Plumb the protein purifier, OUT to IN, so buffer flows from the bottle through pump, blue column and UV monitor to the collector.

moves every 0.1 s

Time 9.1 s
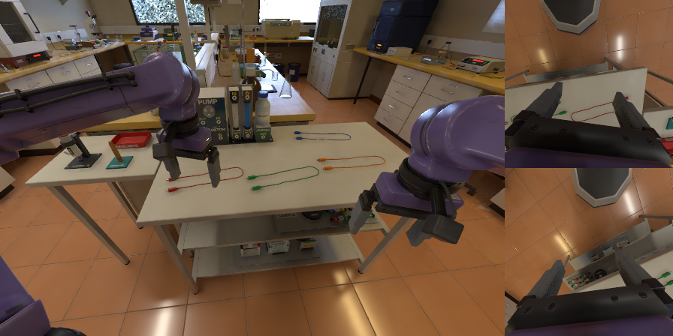C541 R562588295500600500403500523094e616539231 L465583328500600500403500524094e396541282

hold
R500498500 L500498500
R500493500e500493500 L500493500e500493500
R500485500e500485500 L500485500e500485500
R500476500e500477500 L500476500e500477500
R500469500e499472499 L500469499e501472499
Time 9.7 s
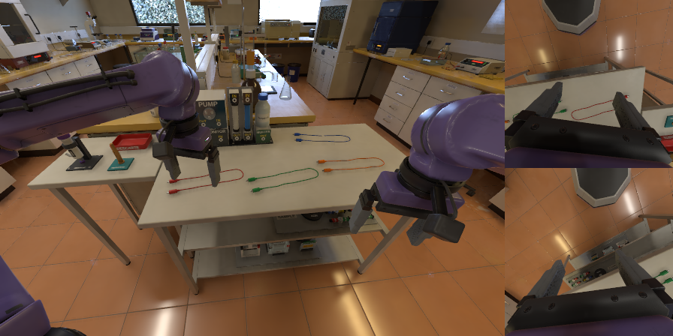C541 R562588295500600500403500523094e615539230 L465583328500600500403500524094e396540282

R500467500e498471499 L500467499e501470499
R500469500e499471499 L500469500e501471499
R500473499e500473500 L500472500e500472500
R500474500e500473500 L500474500e500473500
R500475500e500474500 L500474500e500473500
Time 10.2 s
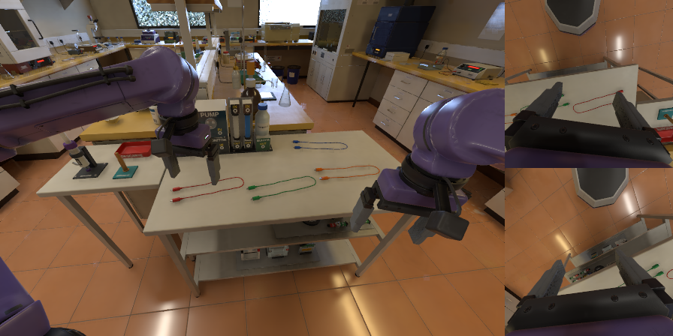C541 R562586295500600500403500523094e615538230 L465581328500600500403500524094e396540282

R500474500e500474500 L500475500e500474500
R500474500e500474500 L500474500e500474500
R500473500e500474500 L500474500e500474500
R500475500e500474500 L500475500e500474500
R500476500e501475500 L500476500e499475501
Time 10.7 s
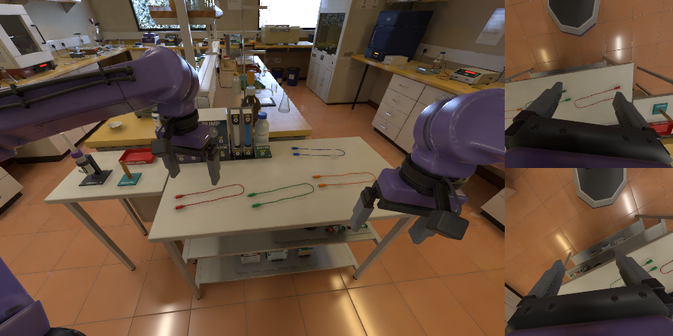C541 R562586295500600500403500523094e615538230 L465581328500600500403500524094e396540282

R500481500e502477501 L500481500e498477502
R500488500 L500488500
hold
hold
hold
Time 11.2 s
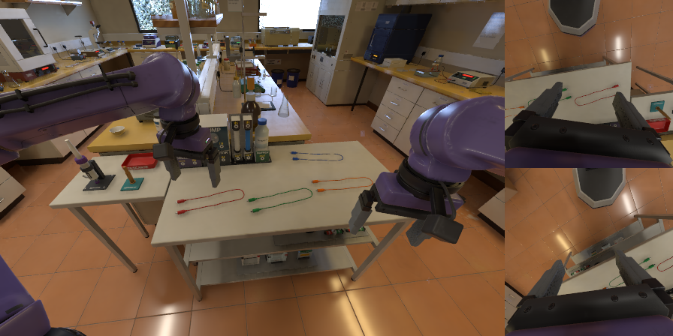C541 R562588295500600500403500523094e616539231 L465583328500600500403500524094e396540282

B502500499
B510500493
B524500483
B538499472
R503502505 L503502506 B550498463
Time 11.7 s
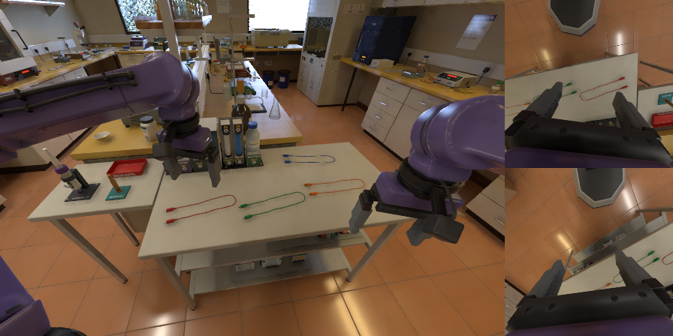C540 R562588295500600501403500523094e615539231 L465583328500600500403500524094e395541279

B558498458
B563498456
R501500499 B564497455
B562497455
B556498461
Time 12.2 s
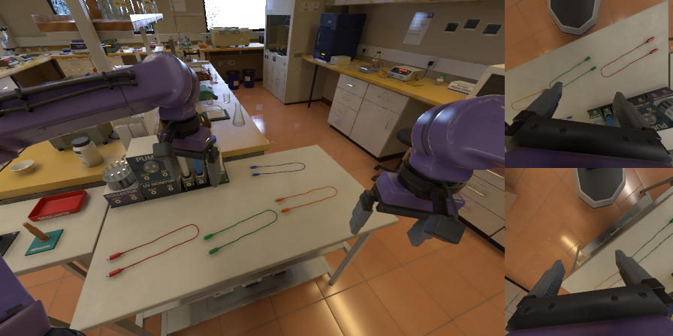C541 R562588295500600500403500523094e615539229 L465583328500600500403500524094e394540277

B547499469
B534499476
B520499485
R498498496 L498498495 B507500496
B501500508
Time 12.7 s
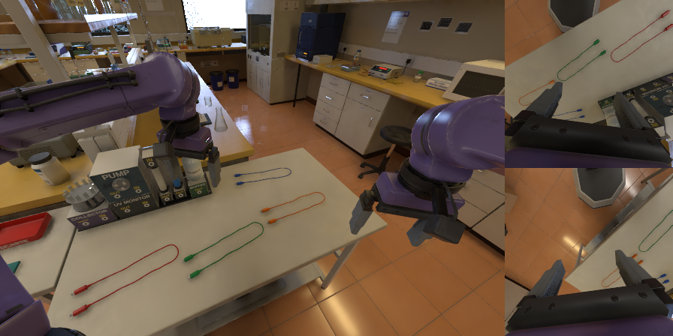C541 R562588295500600500403500523094e615539230 L465583327500600500403500524094e396540282

B499500518
B500500530
R499500502 L499501502 B500500540
R499500502 B500500550
R498499500 B500500558
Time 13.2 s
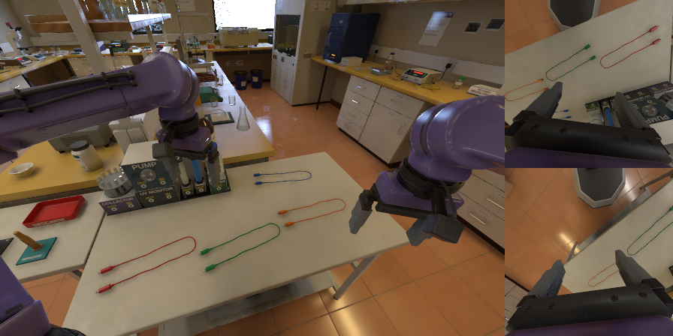C541 R562588295500600500403500523094e616539228 L465583327500600500403500524094e397540284

R498499499 L498499498 B500500565
B500500571
L499500500 B500500577
B500500581
B500500583
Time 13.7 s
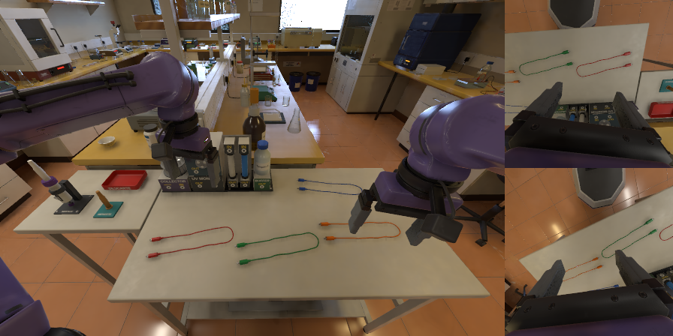C541 R561588295500600500403500523094e616539227 L465583327500600500403500524094e397540285

B500500583
B500500583
R500500500 B500500581
B500500577
B500500572
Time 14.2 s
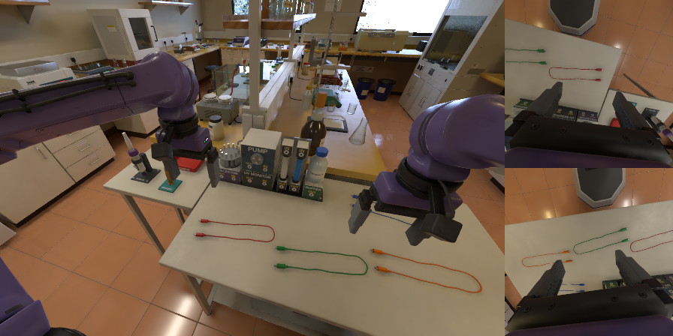C541 R561588295500600500403500523094e616539228 L465583327500600500403500524094e397541284

B500500565
B500500558
B500500549
R501500499 B500500539
L501500500 B500500529
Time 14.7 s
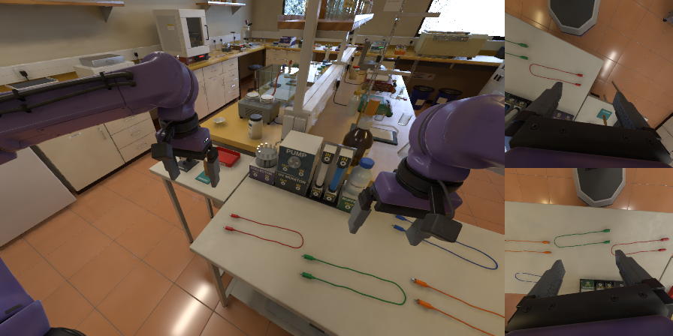C541 R562588295500600500403500523094e616539230 L465583327500600500403500524094e396541283

B500500518
L502500500 B500500508
R501500499
hold
hold
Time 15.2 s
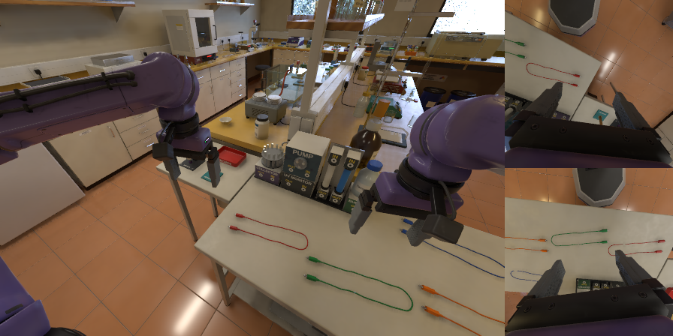C541 R562588295500600500403500523094e615539231 L465583328500600500403500524094e395540282

hold
hold
L500501500
L501504503500502502500
L502510507499506506500
L503518512498511511500
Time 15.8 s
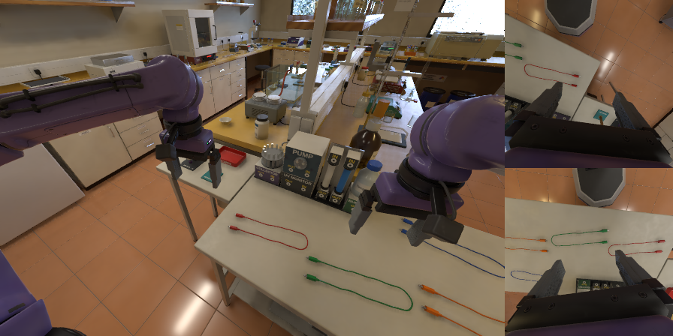C540 R562588295500600500403500523094e616539231 L465585329496600500404497527094e397540283

L504527517496517517500e534489520
L506535521494523522500e545489525
L508542523492528525500e556491530
L511548524490533528500e565498534
L514553523487538530500e572505535
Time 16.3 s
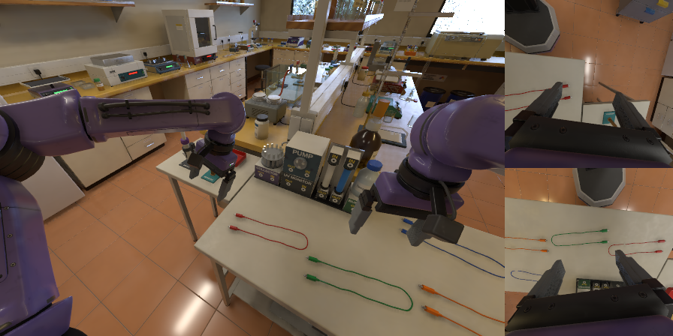C541 R562588295500600500403500523094e615539231 L468600338463593496425473561094e415536294

L517557520484541531500e579514534
L522559516482543532500e582522529
L526558512480543531500e582530523
L529556507480542529500e579535517
L531552501480539527500e572538510
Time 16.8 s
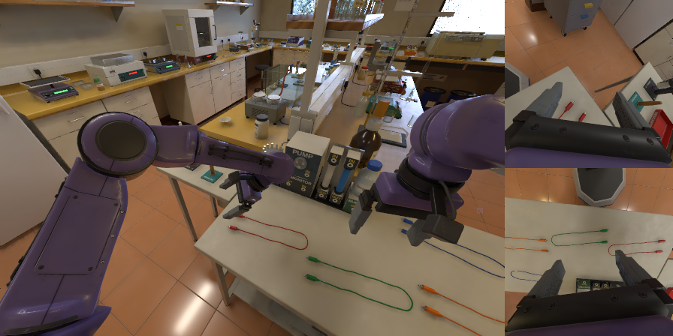C541 R562588295500600500403500523094e615539230 L478624343427568508487475596094e448545305

L531547497481535524500e563538504
L530540493483531520500e554535499
L526532493486525516500e542529496
L521523493490518512500e530521495
L513514495494511507500e518513497
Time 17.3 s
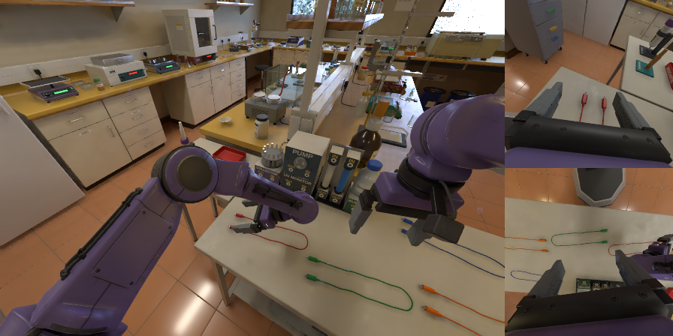C541 R562588295500600500403500523094e615539231 L489638341418551525528498596094e470559305

hold
L502503499
L500501500500501500500
hold
hold
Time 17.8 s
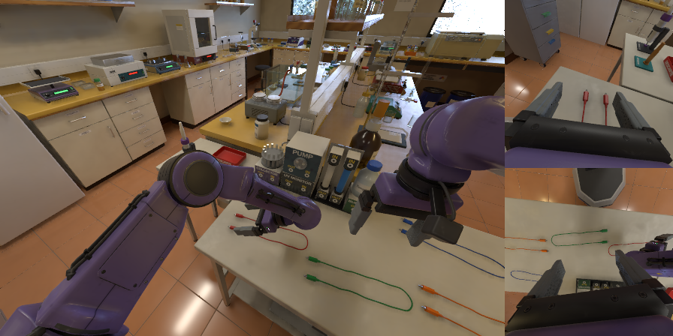C541 R562588295500600500403500523094e615539231 L490640341418550527531500595094e472561305

L494503502500500500460
L487507504500500500460
L481515506500500500460
L479523507
L482530506500501500500
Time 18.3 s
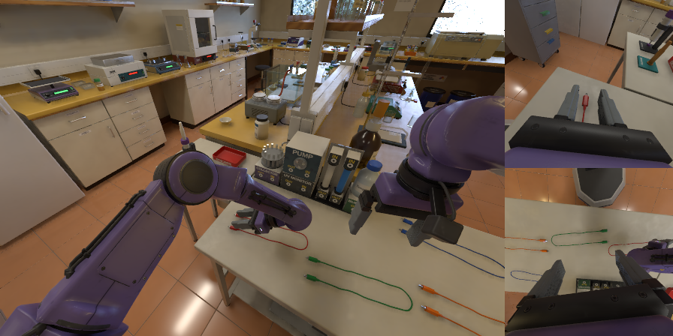C541 R562588295500600500403500523094e616539231 L484645343418550527531500595036e469562307

L487534504e494524509
L493531502
L497525501
L499517500
L500511500
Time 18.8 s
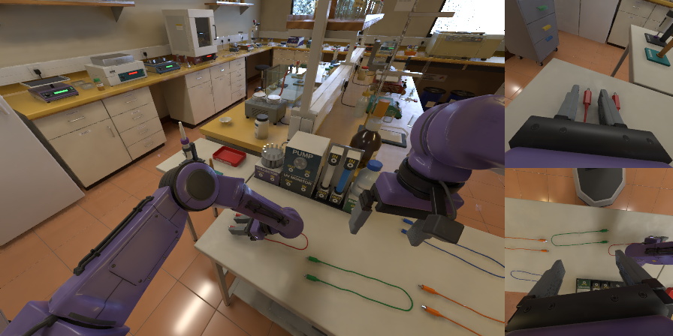C541 R562588295500600500403500523094e615539230 L481656343418550527532500595036e468570309

L500507500
L500503500
hold
hold
L499500500500500500463
hold
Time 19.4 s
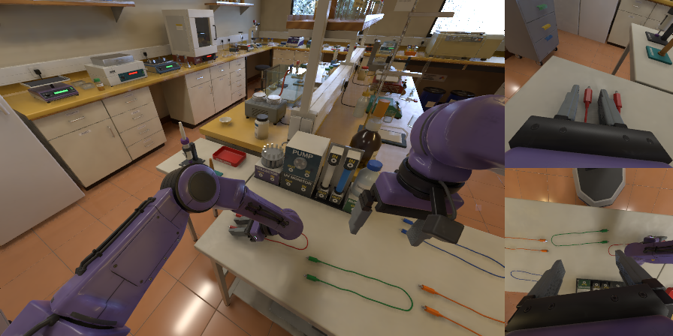C541 R562588295500600500403500523094e615539231 L481657344418550528532500595028e469572309

hold
hold
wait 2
L502486501500502500500
L506473503500506500500e494480498
L516463508500515500500e491475498
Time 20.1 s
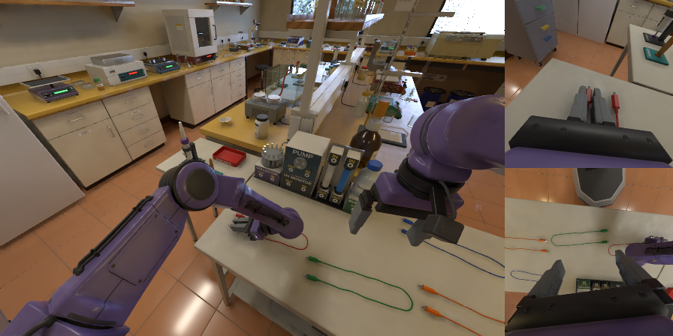C541 R562588295500600500403500523094e615539230 L482654344418550529534500594013e468569309

L526464512500525500500
L533470517500532500500
L535477519500536500500
L535483520501536500500e481496505
L535488521501537500500
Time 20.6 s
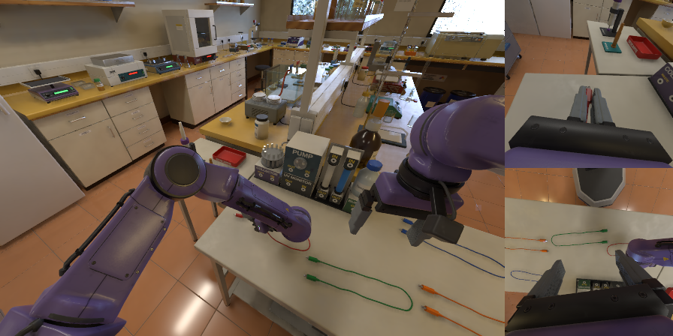C541 R562588295500600500403500523094e615539231 L494642350438550560569500572013e463562309

L535491522501536500500
L535493523500537500500
L535494523500537500500e470507509
L535496524500537499500e469507508
L534498526500537499500e468507507
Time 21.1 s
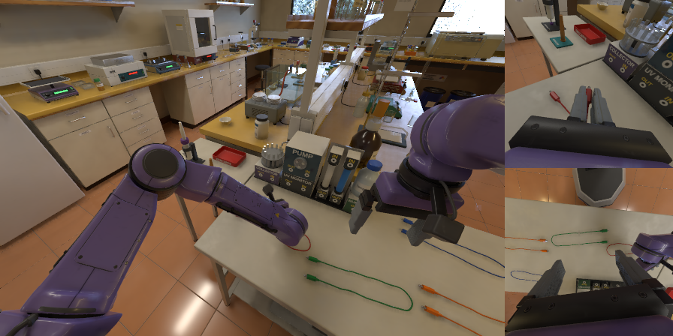C541 R562588295500600500403500523094e615539231 L508639360475550583596500528013e452564313

L534500527500537499500e471505505
L534502528500537500500e473506504
L535505529501537500500
L535508531501535500500
L534512531500533500500
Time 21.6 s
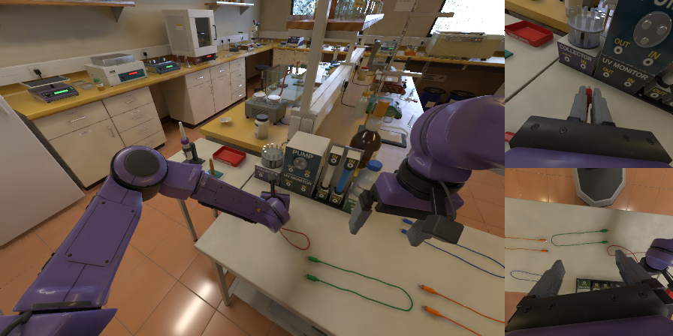C541 R562588295500600500403500523094e616539231 L523639372519549585597500478013e443566314

L529516530500528500500
L524520527499521500500
L517521521499513500500
L511519515499507499500
L505513509
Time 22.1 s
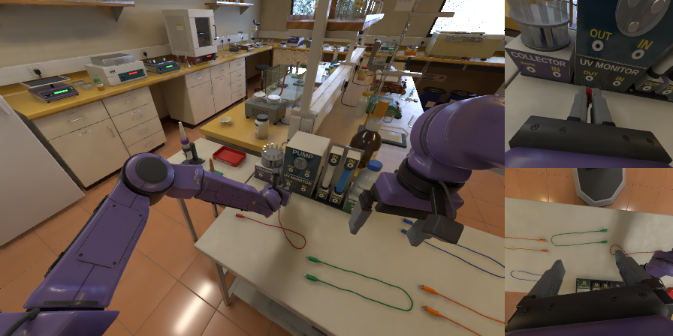C541 R562588295500600500403500523094e615539230 L533646382542550576587500451013e445572315

hold
L500502502500500500500
hold
hold
L503502506
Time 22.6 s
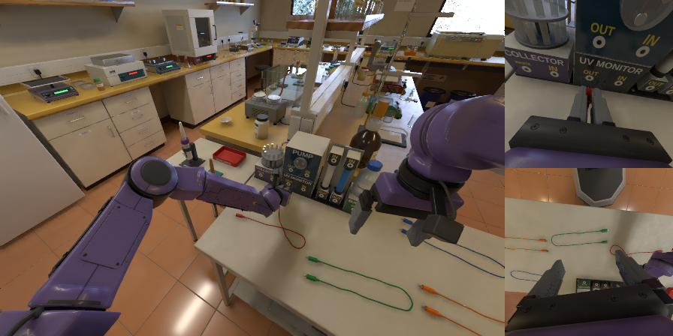C541 R562588295500600500403500523094e615539231 L533648383543550575587499450013e446573315

L505503511501501500500e505510501
L507503513
L506502512
L505500510
L504499508
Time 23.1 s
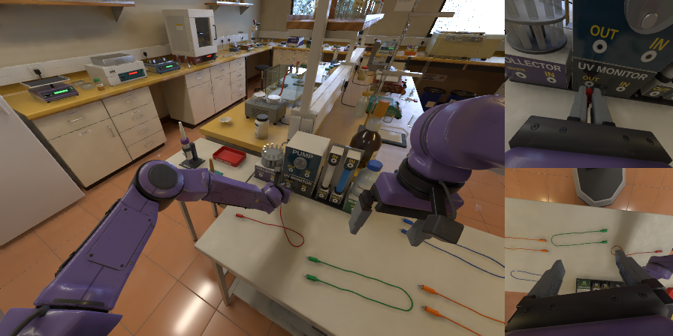C541 R562588295500600500403500523094e615539230 L536649388544549575586500450013e448576315

L504499507
L505499508
L505499509
L506500510
L506500511
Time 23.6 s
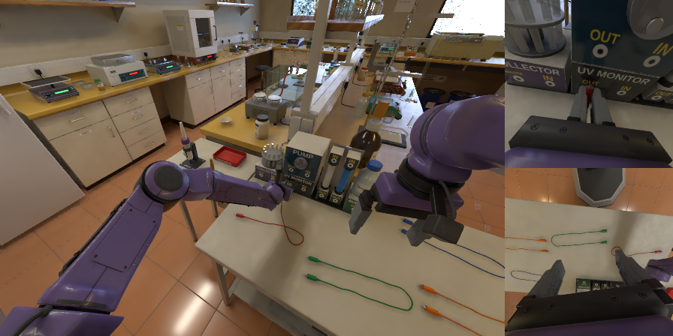C540 R562588295500600500403500523094e616539231 L537649390544550575586500450013e452576316

L507500512
L506500512
hold
L502500505
L500500501
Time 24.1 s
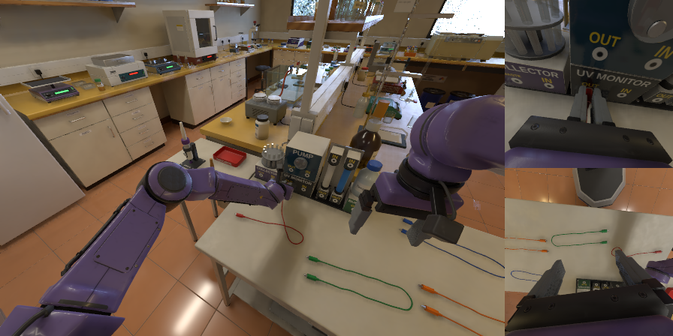C540 R562588295500600500403500523094e616539231 L538649391543551575586500450013e453576316

L499500500
L499500499
hold
L499500499
hold
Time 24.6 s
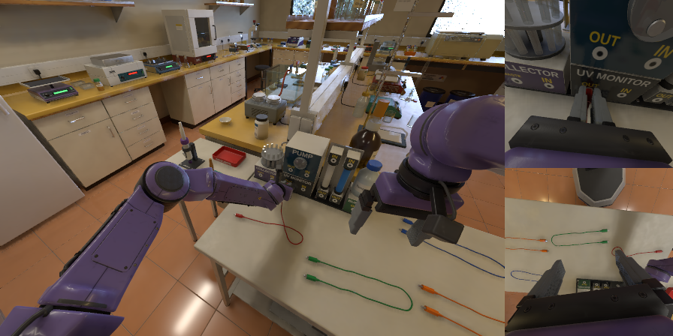C541 R562588295500600500403500523094e615539231 L537649390544549575586500450013e451577315

hold
R499500500
hold
L498500499500500500515
hold
R500499499 L499500499
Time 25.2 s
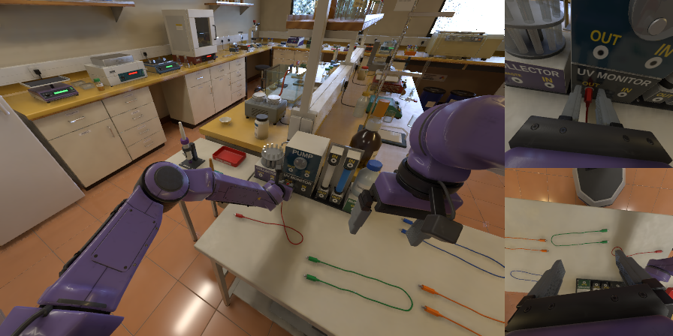C541 R561588295500600500403500523094e615539231 L537649390544549575586500450028e451577315

hold
L498495495500500500508
L493488486
L486480476500497500500
L479474468500493500500
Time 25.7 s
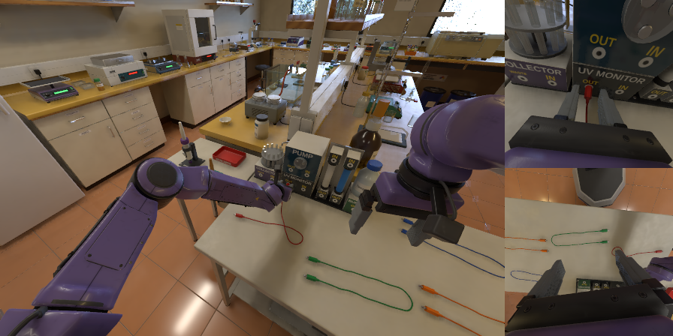C541 R562588295500600500403500523094e615539230 L535646387543549575587500450036e447573315

L475474465500485500500e481476497
L473479466500477500500
L472487468499469500500
L472493471499465501500
L472496474500462501500e525501498
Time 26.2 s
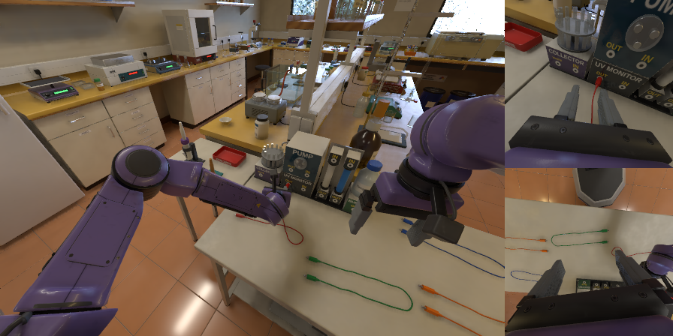C541 R562588295500600500403500523094e616539231 L524638373518550585598499480036e445566314

L472498475500461501500
L472501477500461501500
L473502479500461501500
L474504480500461501500e536506493
L474504481500461500500e535506492
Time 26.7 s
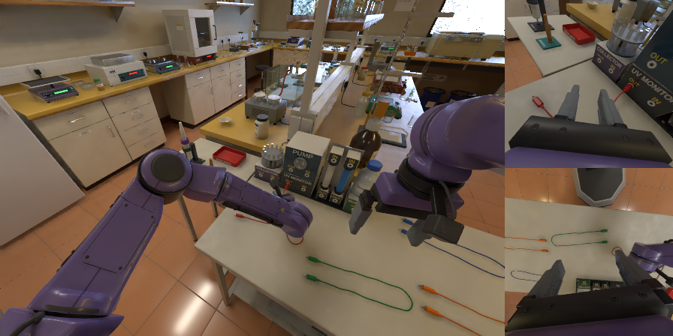C541 R562588295500600500403500523094e615539231 L513638364471550582594500533036e458567312

L474505482500461500500e533507491
L473506484500460500500e532507490
L473507485500460500500e530509490
L473509486500461500500e527511491
L475510487500464500500e521512492
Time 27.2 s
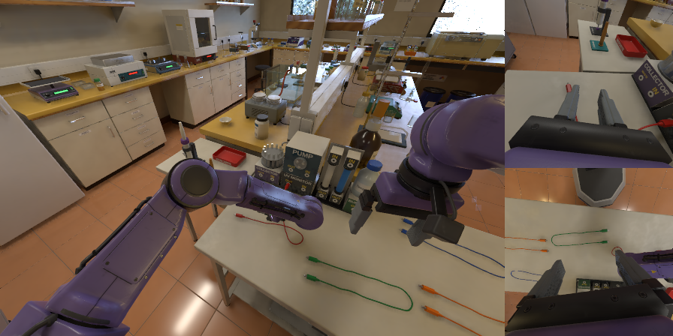C541 R562588295500600500403500523094e615539231 L502641358432550554562499578036e470570309

L478511489500468500500
L483512492500475500500
L488514494499483500500
L492513497500490500500
hold
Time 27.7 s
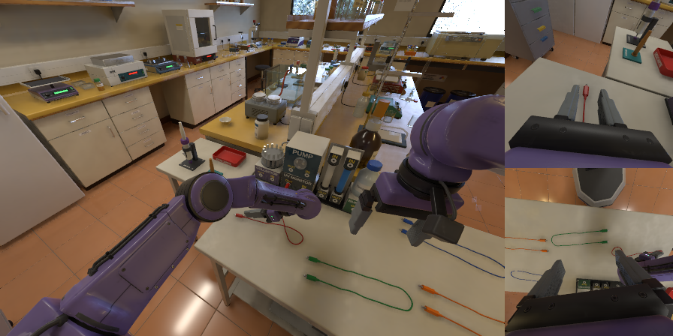C541 R562588295500600500403500523094e615539230 L495646355418550528533500595036e475576307

L498504500500498500500
hold
L500500500
hold
L499500500
L493502502
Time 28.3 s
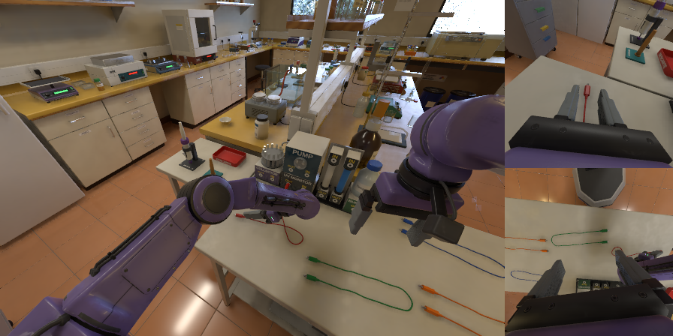C541 R562588295500600500403500523094e615539230 L494647355418550527531500595036e476577307

L486505504
L479512507
L476519507e482508509
L481522506500501500500
L488522503
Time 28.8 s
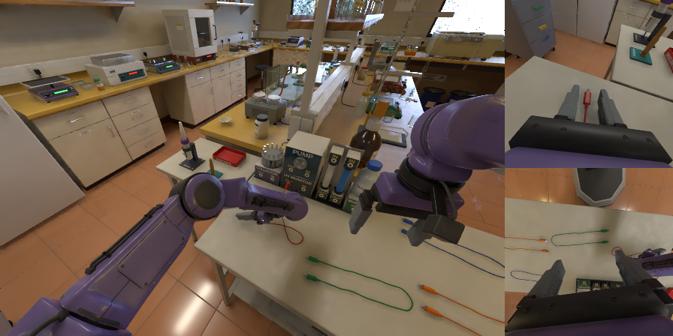C541 R562588295500600500403500523094e616539230 L486653357418550527531500595036e471578309

R500500500 L495516502
L498512500
L500506500
hold
hold
hold
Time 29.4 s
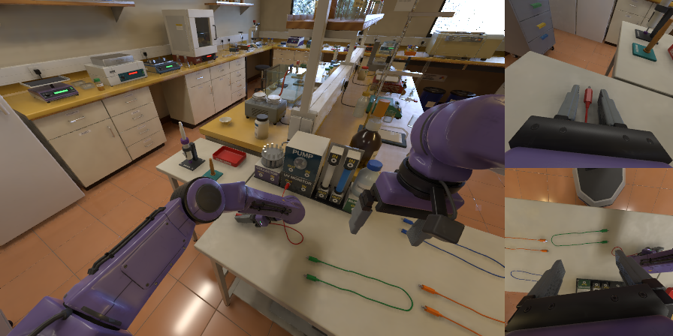C541 R562588295500600500403500523094e615539230 L486657357418550528532500595036e470581310

L500500500500500500464
hold
hold
hold
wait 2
L501486501500502499500
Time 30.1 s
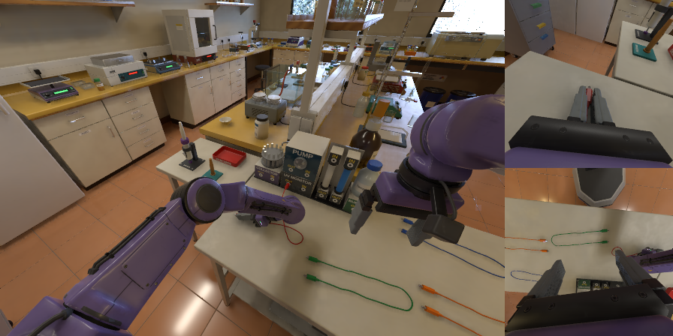C541 R562588295500600500403500523094e615539231 L486657357418550528532500595013e470582310

L503473503500506499500
L509464507500516500500e485470504
L514465511500525500500
L519472514500532500500
L520479517500535500500
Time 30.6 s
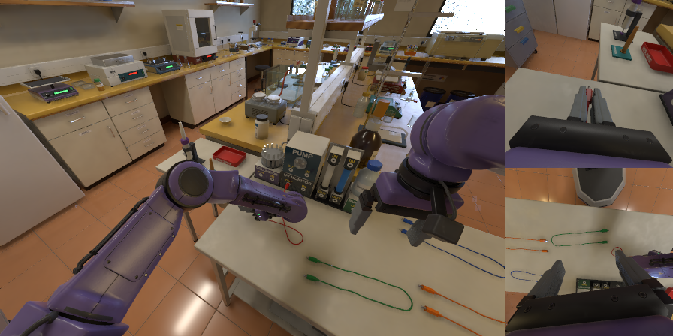C541 R562588295500600500403500523094e615539231 L489646361427550546553500585013e464571311

L520485517500536500500e470486506
L520489518500536500500e466492507
L520492519500536500500e463496507
L520494520500537500500
L519496521501537499500
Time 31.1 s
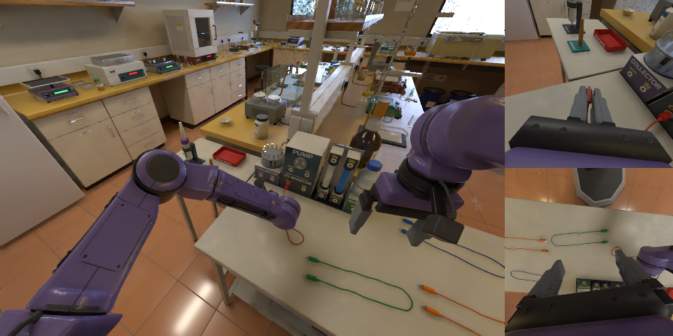C541 R562588295500600500403500523094e616539231 L498641368459551576588500547013e451567314

L519497522501537499500
L519499523500537499500e462498501
L519501524500537500500e464500500
L519503526500536500500e466501499
L520506527501536500500e472503499
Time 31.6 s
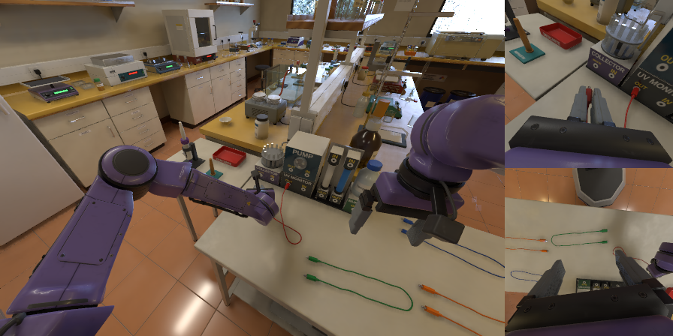C541 R562588295500600500403500523094e615539230 L506640378503550586600500497013e437566314

L520509528500534500500e480507500
L520513528500533500500e486510501
L517517528500527500500
L515521526500521500500
L511522521500513500500
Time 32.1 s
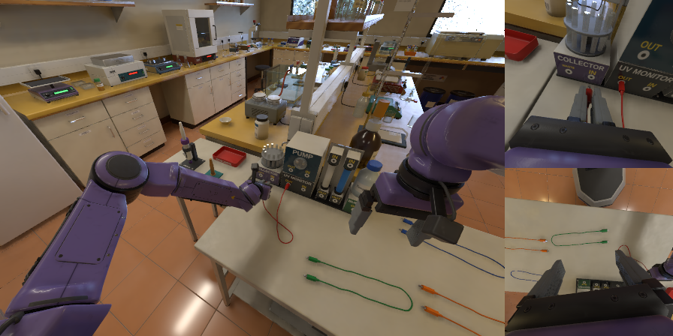C541 R562588295500600500403500523094e616539231 L514646389538550578590500456013e432570315

L508519516
L504512509
L502506504
hold
hold
